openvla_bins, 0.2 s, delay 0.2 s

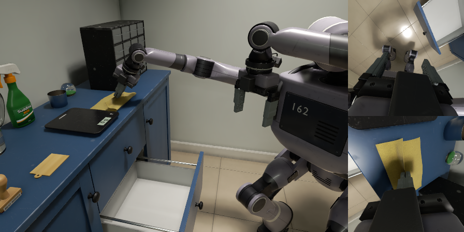R -242 -95 1017, -49 71 51, -83 -55 -3, 2. L 218 -5 655, 2 89 45, -51 -38 77, 94. Camera 1210, -2 -89 -45

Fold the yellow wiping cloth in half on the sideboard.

127 128 128 129 127 129 0 128 128 128 128 128 128 255
